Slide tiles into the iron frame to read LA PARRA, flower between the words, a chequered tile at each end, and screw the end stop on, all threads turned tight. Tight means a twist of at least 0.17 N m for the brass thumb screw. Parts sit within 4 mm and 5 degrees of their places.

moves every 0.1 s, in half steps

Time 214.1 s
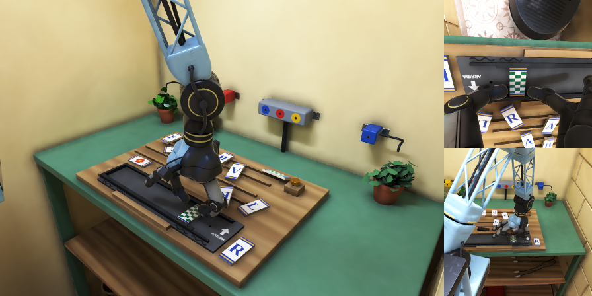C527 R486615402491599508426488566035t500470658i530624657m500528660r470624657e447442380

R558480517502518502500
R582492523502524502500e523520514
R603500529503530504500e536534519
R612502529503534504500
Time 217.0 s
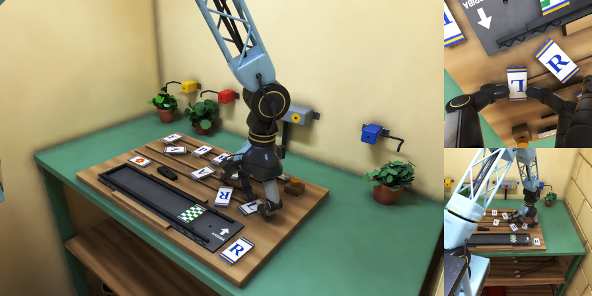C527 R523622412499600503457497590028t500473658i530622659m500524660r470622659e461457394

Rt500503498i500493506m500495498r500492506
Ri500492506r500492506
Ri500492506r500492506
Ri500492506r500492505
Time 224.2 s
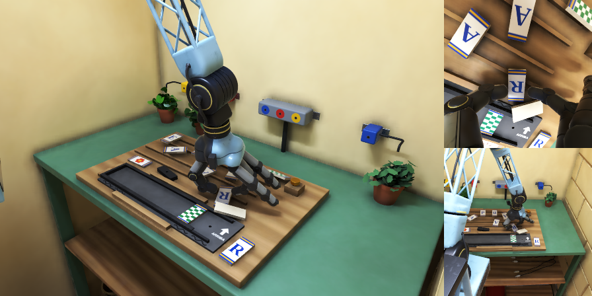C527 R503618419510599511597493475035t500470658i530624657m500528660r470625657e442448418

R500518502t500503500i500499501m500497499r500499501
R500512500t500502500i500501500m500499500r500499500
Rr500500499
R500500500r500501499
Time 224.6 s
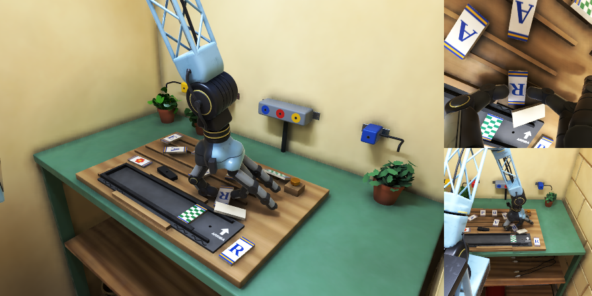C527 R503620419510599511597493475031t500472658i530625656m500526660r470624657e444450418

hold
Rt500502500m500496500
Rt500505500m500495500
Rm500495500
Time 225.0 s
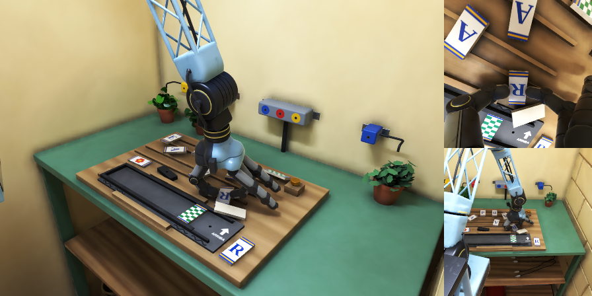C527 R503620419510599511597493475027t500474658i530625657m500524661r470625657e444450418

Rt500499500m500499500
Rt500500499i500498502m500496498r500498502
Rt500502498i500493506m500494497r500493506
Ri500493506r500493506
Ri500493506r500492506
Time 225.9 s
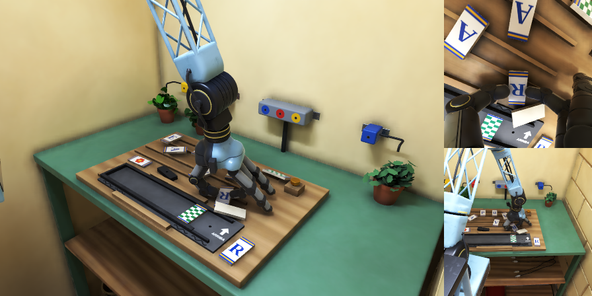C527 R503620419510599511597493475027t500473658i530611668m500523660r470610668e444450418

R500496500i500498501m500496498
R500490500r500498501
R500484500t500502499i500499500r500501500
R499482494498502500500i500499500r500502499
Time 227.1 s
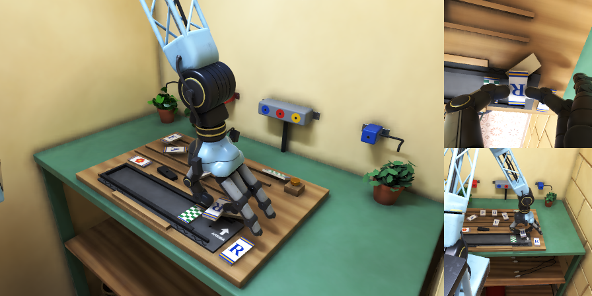C527 R499613394507600498580494441027t500473658i530612667m500523660r470611667e438448424

R492514457494518503500
R497512476496510503500
R500506490
hold
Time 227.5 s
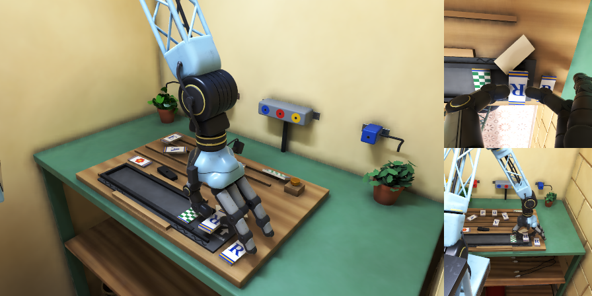C527 R498615389505600496576494436027t500473658i530612667m500523660r470612666e440450424

hold
hold
R499510504505500495500
R499516504511500492500i500501499r500501499
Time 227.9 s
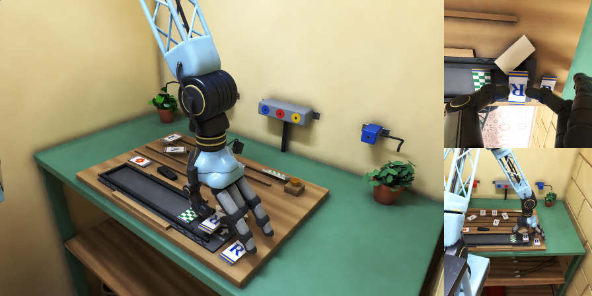C527 R498616390506600497577494436027t500473658i530612667m500523660r470612666e441449423

R500514498509502492500r500502499
R502510498i500502499
R498508500
R497506496t500501499m500498499
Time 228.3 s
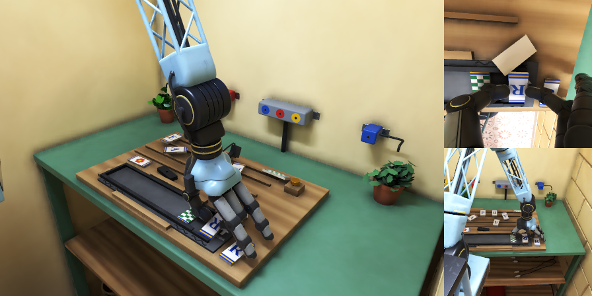C527 R498618390509600501576493435027t500473658i530615665m500523660r470614665e444448416

R497506496496500503500t500501500i500499500m500499500
R498508500493500505500t500499500i500498501m500501500
R501508504491498508500i500499500
R502506502493500505500t500498500i500501499m500502500
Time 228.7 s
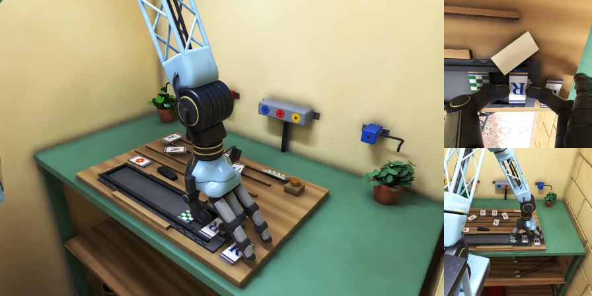C527 R497620390506600497576494436028t500473658i530613666m500524661r470614665e444451422

R496504503t500496500i500506495m500505500r500505496
R489504508500500500500t500497500i500508494r500507494
R479502516i500507495r500507494
R468502525i500505497
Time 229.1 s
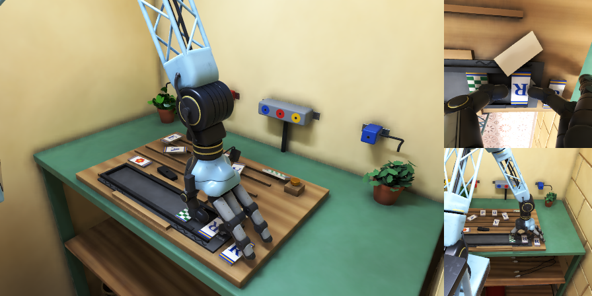C527 R496620391505600496576494435035t500470658i530620660m500528661r470620660e443452424

R458500537
R455500539
R458502535r500501500
R463502530
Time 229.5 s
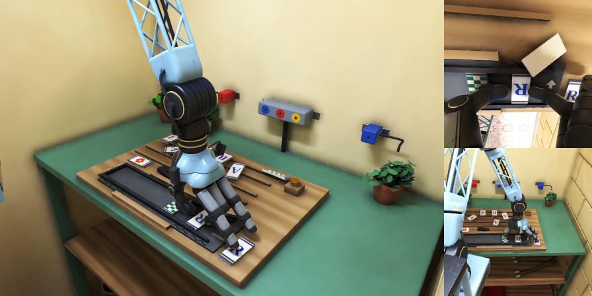C527 R487620398505600496576494436036t500470658i530623659m500529661r470623658e438449426

R476502521
R484502513t500499501e489500514
R493502505e494502511
R496502503
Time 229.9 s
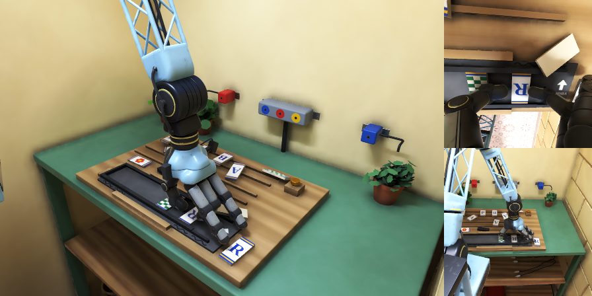C527 R483620401505600496576494436036t500470658i530623659m500529661r470623659e435448428

hold
Rr500500499
hold
R502494500
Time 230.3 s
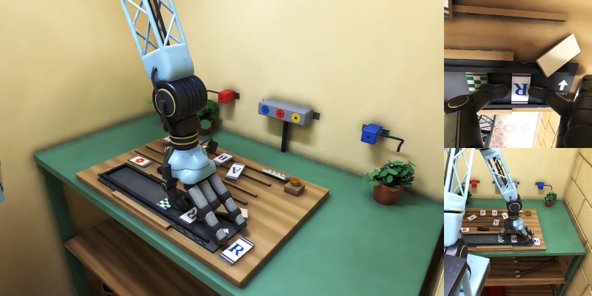C527 R483620401505600496576494435036t500470658i530623659m500529661r470620661e435448428

R504488499r500502498
R504482499i500500499r500502498
R504480501i500501499
R509482517500498498500t500501500i500502498
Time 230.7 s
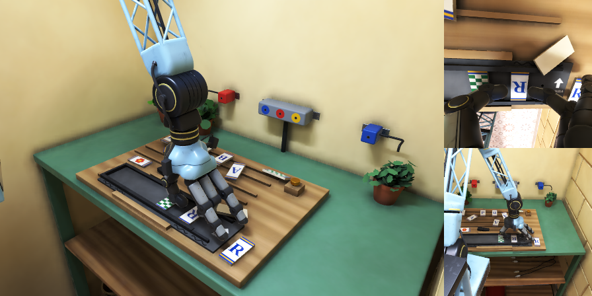C527 R484617401505600496576494436036t500469658i530622659m500529661r470616664e432447429

R519484537502494498500i500502498m500499499
R535490563503490495500i500501499r500505496
R547496585505486495500
R555500603507482495500r500506495
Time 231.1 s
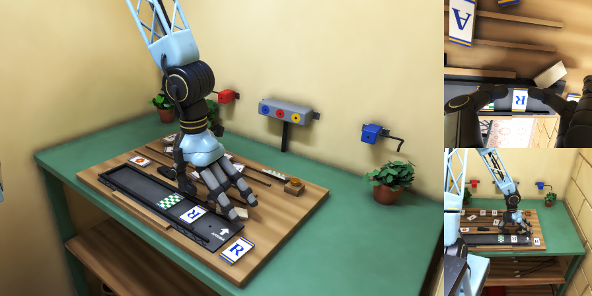C527 R491615413508600499580493440035t500470658i530624657m500528660r470618663e429447433

R561500613509480492500r500505496
R563498614511480492500r500505496e503520526
R562498612511482492500r500504496e507524527
R557500603509484494500e510524520
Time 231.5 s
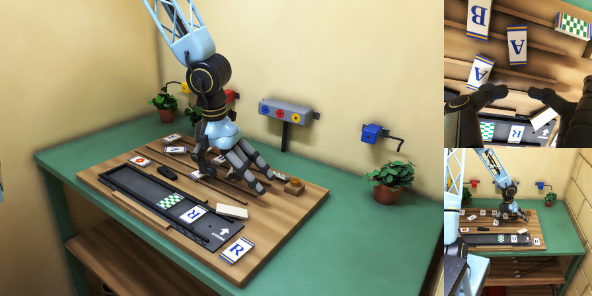C527 R503615436512599506587492451035t500470658i530624657m500528660r470623659e430452440

R548500589509486494500r500503497e512520512
R534500561507490495500r500503497e511514506
R522498539506494497500e508506500
R509498517e507502497
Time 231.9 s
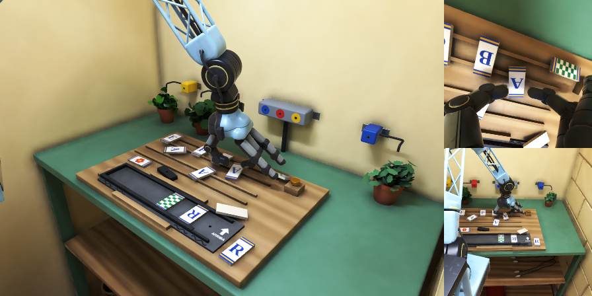C527 R511615450514598510590492458035t500470658i530624657m500528660r470621660e431456443

hold
Rr500503497
hold
R500502500
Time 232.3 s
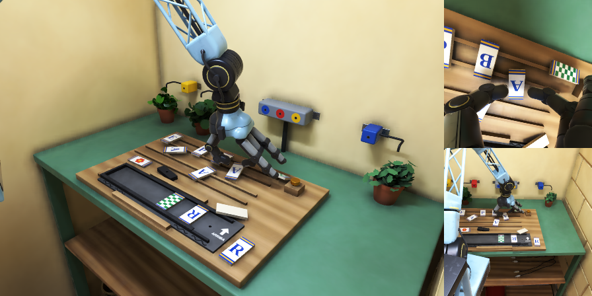C527 R512615450514598511590492458035t500470658i530624657m500528660r470620661e432456442

R500508498r500503497
R500516498
R500522498502500498500r500503497
R502522500t500502499m500499500r500506494
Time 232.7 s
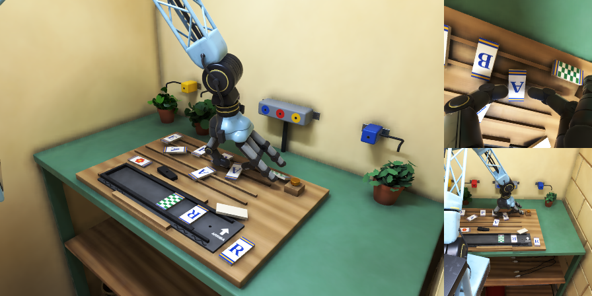C527 R512618450515598511590491458035t500470658i530624657m500528660r470618663e434457442

R502518500t500501499m500498500r500506494
R500512500t500503499i500494505m500495499r500503497
Rt500499500i500501500m500500501r500506494
R500500500t500502499i500499501m500498499r500505495
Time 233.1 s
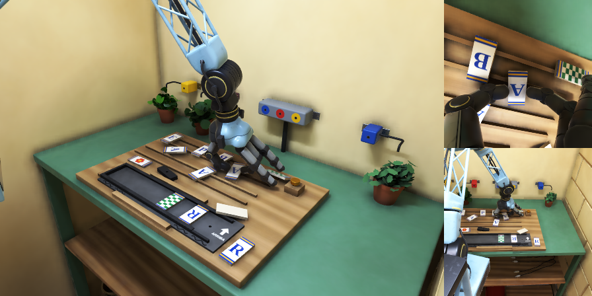C527 R512620450515598512590491458030t500472658i530622659m500525660r470617663e436458441

Rt500500501i500503498m500501500r500505496
Rt500503500m500497500r500507494
Rt500505500m500496501
Rt500499500
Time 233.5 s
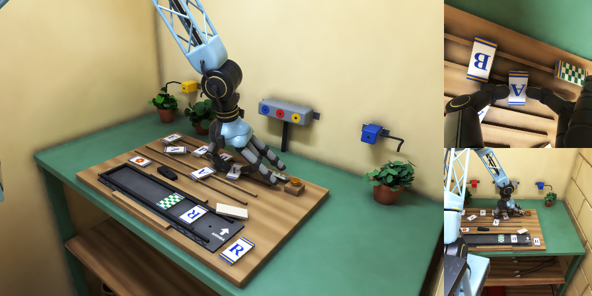C527 R512620450515598512590491458027t500473658i530625657m500524660r470623659e436458441

Rt500499500m500499500
Rt500502499i500498502m500496498r500499500
Ri500494505m500496498r500495504
Rt500504499i500492507m500495498r500493506
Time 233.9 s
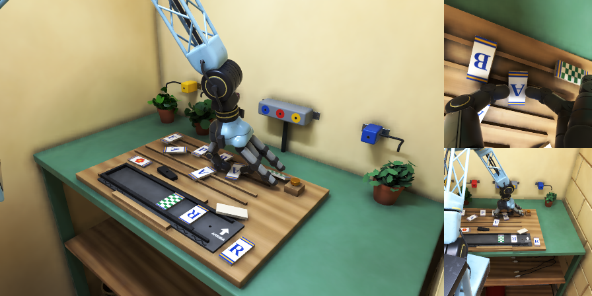C527 R512620450515598512590491458027t500473658i530621660m500523660r470617664e436458441

Ri500492506r500495504
Ri500492506r500497502
Ri500493505r500497502
Ri500492505r500497502
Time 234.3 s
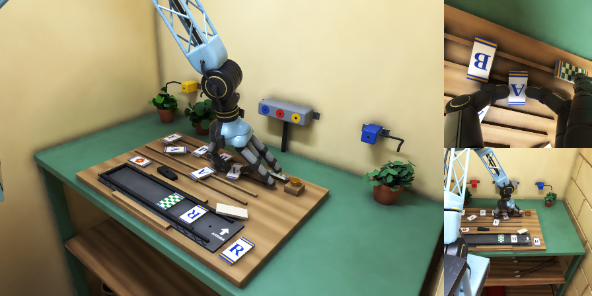C527 R512620450515598512590491458027t500473658i530612667m500523660r470612667e436458441

R500500500r500496503
R500496500t500503499m500496498r500497502
R500492500i500497501r500500499
R500484500i500499500r500503498
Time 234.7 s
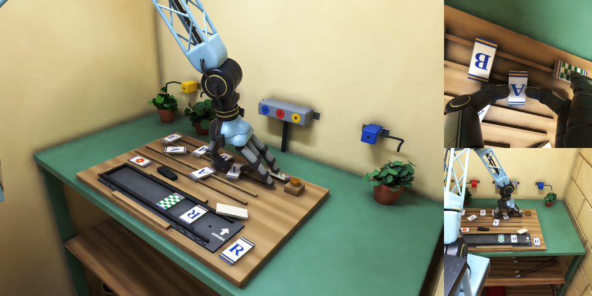C527 R512619450515598512590491458027t500473658i530605671m500523660r470609669e435458441

R499480496498494500500i500502499m500497499r500501499
R498480488498486500500t500502499i500504498
R495478474498468500500i500504498r500502499
R492474459496448501500i500503498r500501499
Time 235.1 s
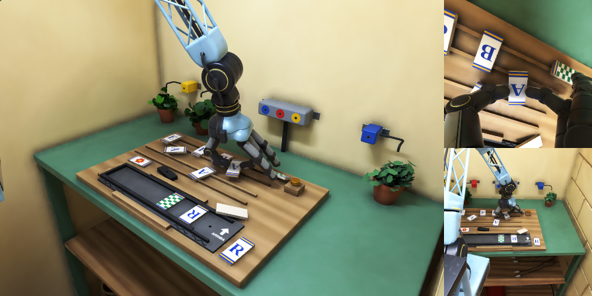C527 R511615447513598513596490473027t500473658i530610669m500523661r470612667e435454438

R490474447496430501500r500501499
R488486439496420501500i500502499r500501499
R489494433496414499500r500501499e533482426
R486500429494408499500i500501499e531486429
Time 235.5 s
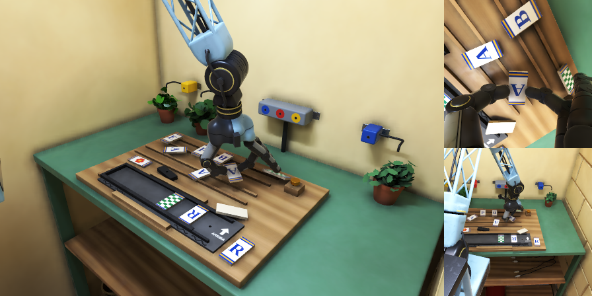C527 R508612434506599515595490530027t500473658i530612667m500523661r470612667e440448422

R482500430493404497500e529486427
R486500427495404497500e528488425
R486500427497404496500e524488426
R484500426497402496500e522490424
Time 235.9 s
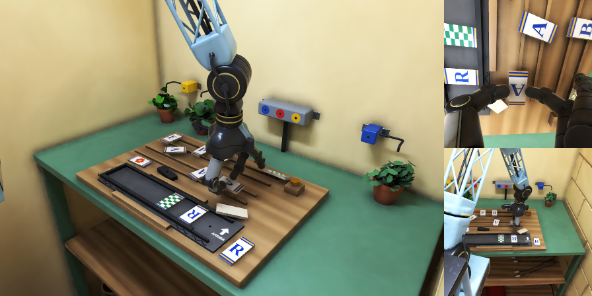C527 R505612420500599513553489584027t500473658i530612666m500523661r470612667e445446407

R484500426497400496500e518490425
R485500423499400496500e516492424
R484500426501400496500e511492422
R483500424503400495500e509492421
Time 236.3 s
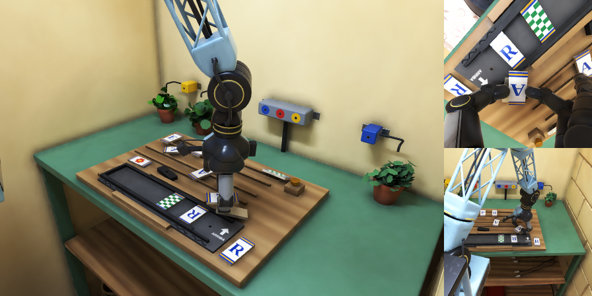C527 R501612405495599510483489598027t500473658i530612666m500523661r470612667e448444391

R484500426503402495500
R487502433503412495500
R487506445502426498500
R490510461502448498500
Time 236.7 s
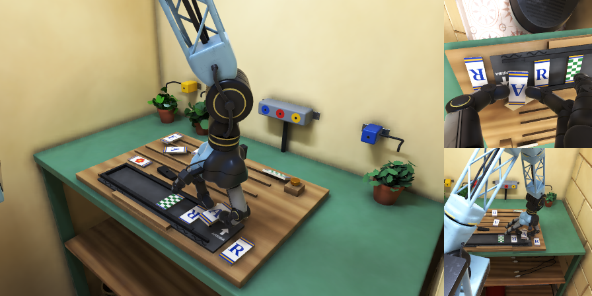C527 R498613392492599508431489571027t500473658i530612666m500523661r470612667e450443376

R495514476502468500500
R498510490500484500500
hold
hold
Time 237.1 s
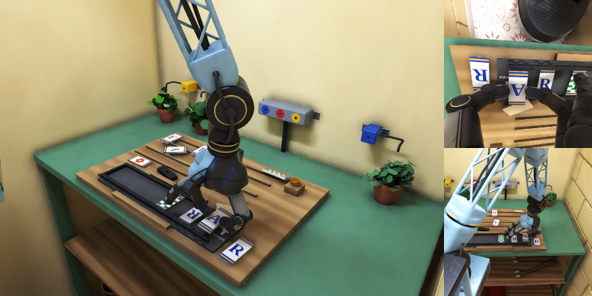C527 R497615390491599507424489563027t500473658i530612666m500523661r470612667e451445373

R500500500500502500500
hold
R500508498495500505500i500501500r500501499
R500514498489498508500i500501499
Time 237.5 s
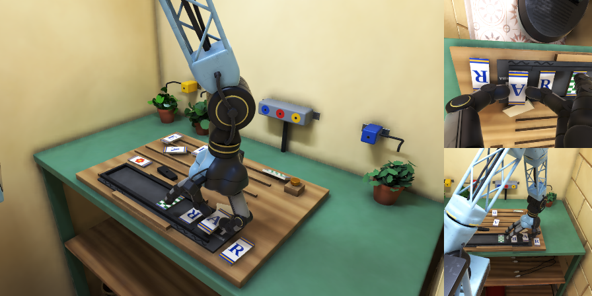C527 R497616390489599505424488564027t500473658i530613666m500523661r470612666e452445374

R502516498491500508500i500501499m500498499r500502499
R500512500
R502506500498500500500
R503506504t500501499
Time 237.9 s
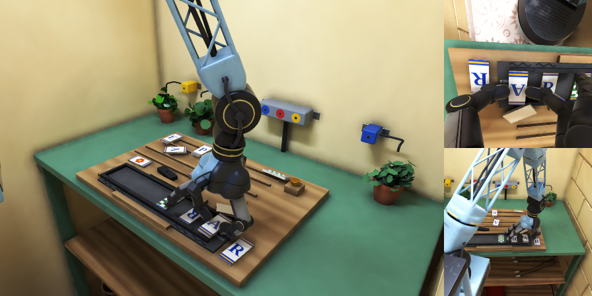C527 R498618389487599502424488564027t500473658i530614665m500523661r470614665e454448377

R501506504504500497500t500501500m500499500
R498508500507500495500t500499500m500501500
R498508498509500492500
R498506500507500495500t500498500m500502500
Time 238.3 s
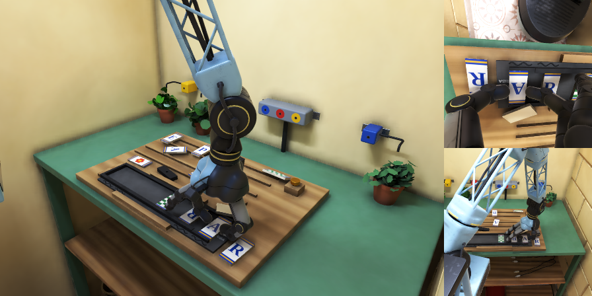C527 R498620390491599506424489564028t500473658i530614665m500524661r470614665e455448374

R493502503t500496500i500505497m500505500r500505496
R485500509t500497500i500508494r500507494
R478500521i500507494r500508494
R469500528r500505496
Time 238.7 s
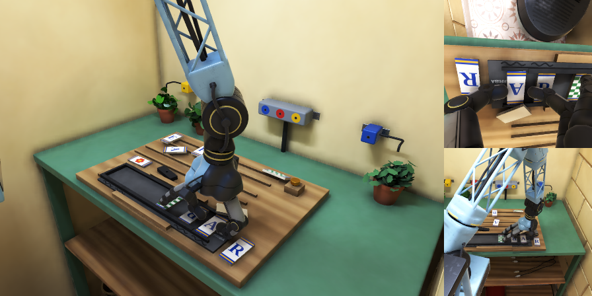C527 R494620393491599508424488563035t500470658i530621660m500528661r470622659e454447373

R459500532500502500500i500503498
R454498535m500500499
R458498535e485488529
R465500529
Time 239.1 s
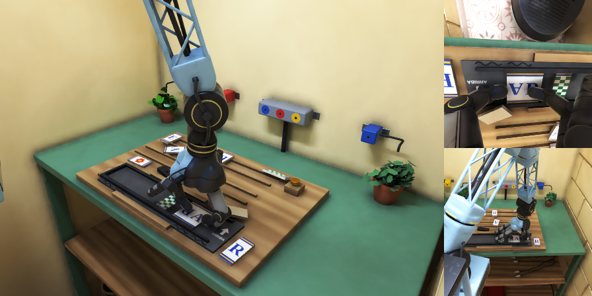C527 R486620400491599508424488564036t500469658i530624658m500528660r470623658e451445378

R476502521
R484500513
Ri500500499
hold
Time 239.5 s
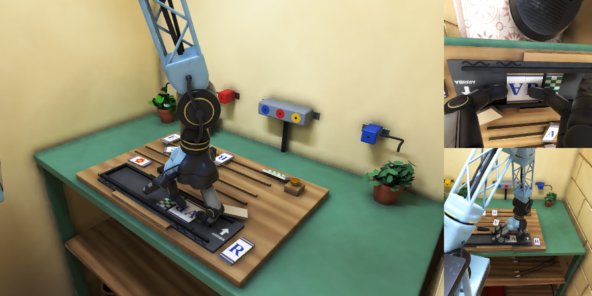C527 R483620402491599508424488564036t500469658i530622660m500528660r470623658e450444381

Ri500502498
Rr500501499
hold
R502494500i500505496
